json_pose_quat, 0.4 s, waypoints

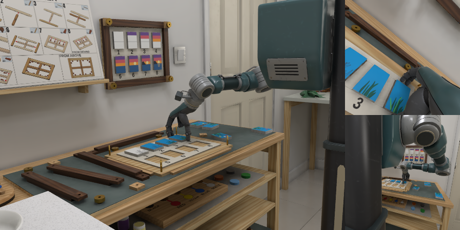R 499 13 40, -1 2 -100, 100 -1 -1, 74, tips 15 1 124, 24 91 125, 7 90 124, -10 42 57, -22 41 51. Base. Camera -322 891 357, 68 -70 -19, -72 -69 -4
{"arm": {"position": [0.499, 0.013, 0.040], "rotation": [0.010, -0.710, -0.704, -0.003], "gripper": 0.074, "thumb": [0.015, 0.001, 0.124], "index": [0.024, 0.091, 0.125], "middle": [0.007, 0.090, 0.124], "ring": [-0.010, 0.042, 0.057], "little": [-0.022, 0.041, 0.051]}, "base": [0.000, 0.000, 0.000]}

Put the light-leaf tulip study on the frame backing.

{"arm": {"position": [0.499, 0.013, 0.043], "rotation": [0.006, -0.708, -0.706, -0.001], "gripper": 0.078, "thumb": [0.015, 0.000, 0.124], "index": [0.024, 0.093, 0.125], "middle": [0.007, 0.095, 0.125], "ring": [-0.010, 0.040, 0.064], "little": [-0.021, 0.039, 0.057]}, "base": [0.000, 0.000, -0.001]}
